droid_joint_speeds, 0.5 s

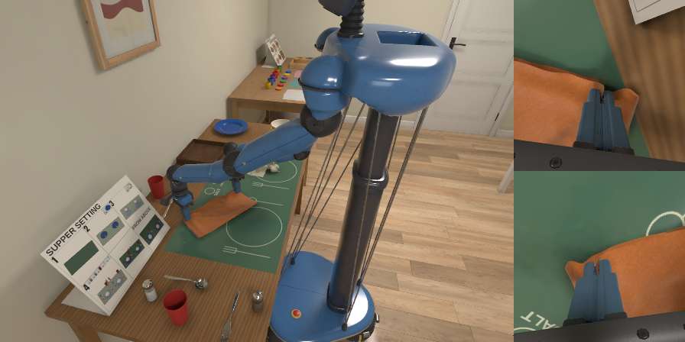R joints -11 9 86 6 -101 -45, 456 -119 786, -12 8 -99, -83 54 14, 4. L joints -11 44 29 -3 -81 -111, 614 124 787, -13 8 -99, 83 -54 -15, 2. Torso joints 706. Base. Camera 53 1017 1719, 21 -80 -56, -97 -25 -1

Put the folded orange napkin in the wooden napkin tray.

[0.01, 0.01, 0.10, -0.02, -0.08, 0.00, 0.49, 0.00, -0.07, 0.24, 0.02, -0.15, -0.01, 0.51, 0.000, 0.000, 0.000, 0.000]
